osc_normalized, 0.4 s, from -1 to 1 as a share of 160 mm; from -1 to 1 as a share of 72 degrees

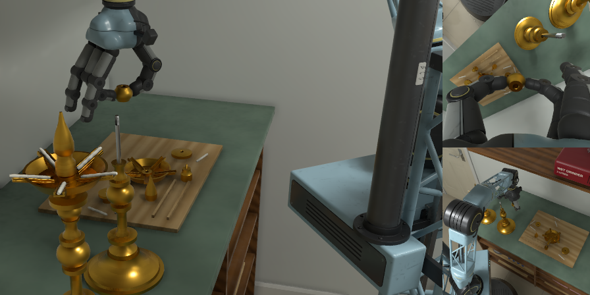R 390 490 338, 1 0 -100, -27 96 0, 30, tips 0 -28 158, 30 95 176, 0 25 159, -30 95 176. Base. Camera -689 796 756, 81 -39 -43, -42 -91 3

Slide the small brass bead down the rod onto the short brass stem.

[-0.242, 0.169, 0.185, 0.000, 0.000, 0.000, 0.80, 0.000, 0.000, 0.000, 0.000, 0.000, 0.000, 0.000, 0.000, 0.000, 0.000, 0.000, 0.000, 0.000, 0.000, 0.000]
